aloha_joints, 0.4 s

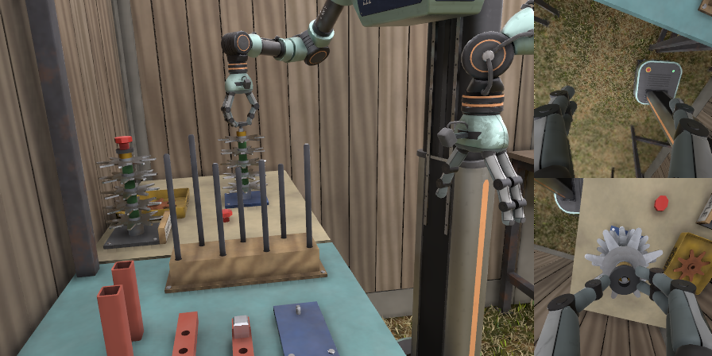R joints -10 53 117 52 -96 15, 368 -402 264, 0 0 -100, 99 10 0, 34, tips 0 -26 145, 12 24 147, -12 26 147. L joints -53 69 131 39 -62 134, 203 362 188, 0 0 -100, 0 -100 0, 126, tips 0 75 145, 12 -74 147, -12 -74 147. Torso joints 932. Base. Camera 755 866 422, -33 -91 -25, -93 36 -5
[-0.932, 1.204, 2.293, 0.681, -1.090, 2.340, 1.00, 0.000, 0.075, 0.145, 0.012, -0.074, 0.147, -0.012, -0.074, 0.147, -0.182, 0.918, 2.035, 0.899, -1.678, 0.263, 0.27, 0.000, -0.026, 0.145, 0.012, 0.024, 0.147, -0.012, 0.026, 0.147, 0.932, 0.000, 0.000, 0.000]

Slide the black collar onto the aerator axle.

[-0.932, 1.205, 2.293, 0.682, -1.089, 2.341, 1.00, 0.000, 0.075, 0.145, 0.012, -0.074, 0.147, -0.012, -0.074, 0.147, -0.183, 0.898, 2.021, 0.878, -1.675, 0.246, 0.15, 0.000, -0.018, 0.143, 0.012, 0.019, 0.145, -0.012, 0.019, 0.145, 0.932, 0.000, 0.000, 0.000]
